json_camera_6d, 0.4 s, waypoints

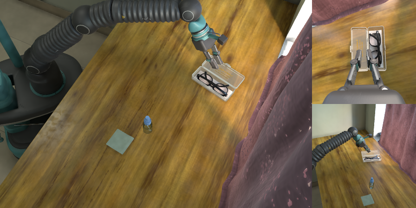R 221 -150 1255, 48 68 56, -65 70 -30, 13. Camera 1098, 1 -49 -87
{"arm": {"position": [0.221, -0.150, 1.255], "rotation": [0.598, 0.218, -0.771, -0.645, 0.701, -0.302], "gripper": 0.013}}

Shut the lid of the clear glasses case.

{"arm": {"position": [0.239, -0.182, 1.289], "rotation": [0.582, 0.252, -0.773, -0.643, 0.725, -0.247], "gripper": 0.013}}
